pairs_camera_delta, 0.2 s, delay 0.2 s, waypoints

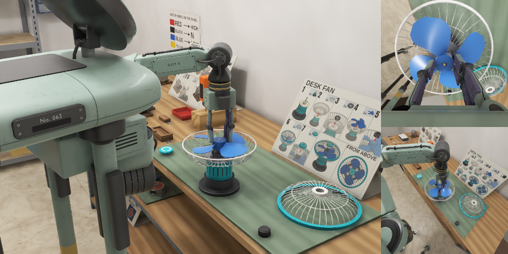R 88 26 1324, 2 93 37, 96 -12 25, 42. Base. Camera 704, -2 -93 -37

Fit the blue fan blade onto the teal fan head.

position x=+0 y=+7 z=+3 rotation rx=-0.1 ry=+0.3 rz=-0.3 grip=+12 | base forward=+0 left=+0 turn_left=+0.0
